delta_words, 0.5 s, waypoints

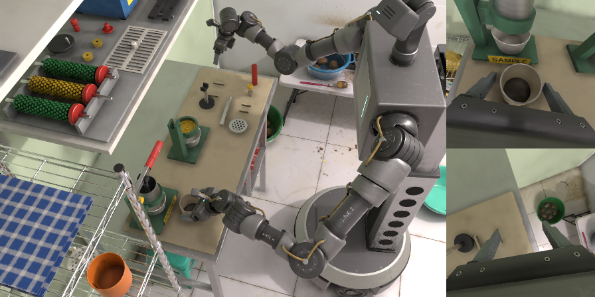R -105 1266 1449, -24 96 11, 41 0 91, 86. L -210 1311 727, -68 64 35, 47 0 88, 97. Base. Camera 1371, -6 80 59, 100 7 0

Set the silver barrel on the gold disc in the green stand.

R right 0 L left 3 down 6 away 2 tipaway 0 close 8 B500500500
